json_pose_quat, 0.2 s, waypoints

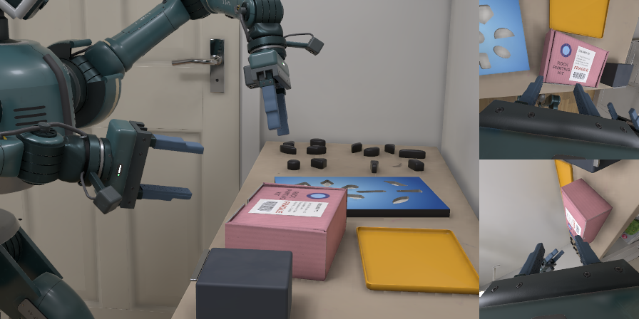R 439 -140 162, 71 68 -21, -27 -2 -96, 60. L 498 128 182, 24 -31 -92, 3 -94 33, 60. Base. Camera 810 -1018 411, -31 92 -24, 95 32 0
{"right": {"position": [0.439, -0.140, 0.162], "rotation": [0.598, -0.686, 0.367, -0.195], "gripper": 0.060}, "left": {"position": [0.498, 0.128, 0.182], "rotation": [0.164, 0.979, 0.037, 0.119], "gripper": 0.060}, "base": [0.000, 0.000, 0.000]}

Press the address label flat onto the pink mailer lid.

{"left": {"position": [0.498, 0.134, 0.183], "rotation": [0.162, 0.979, 0.037, 0.118]}}
